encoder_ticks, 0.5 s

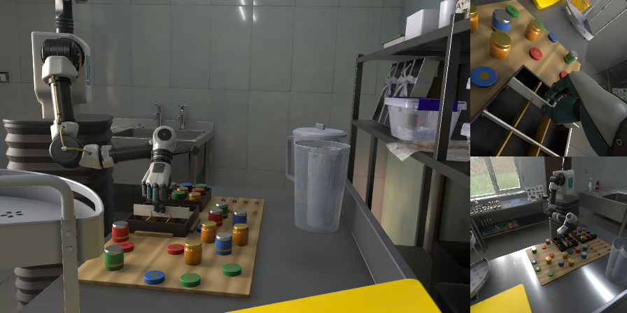R joints 1 21 97 -16 -106 98, 337 -458 875, -1 -1 -100, -23 -97 1, 0, tips 16 41 124, 21 55 124, 5 54 124, -10 40 66, -22 39 59. Torso joints 437. Base. Camera 315 -1646 1253, 20 96 -18, 98 -19 3
2062,2289,3148,1863,845,3158,0,16,41,124,21,55,124,5,54,124,-10,40,66,-22,39,59,437,0,0,2048

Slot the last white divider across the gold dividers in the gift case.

2061,2286,3140,1867,853,3169,0,17,56,118,21,48,122,5,47,121,-10,40,67,-21,39,59,437,0,0,2048
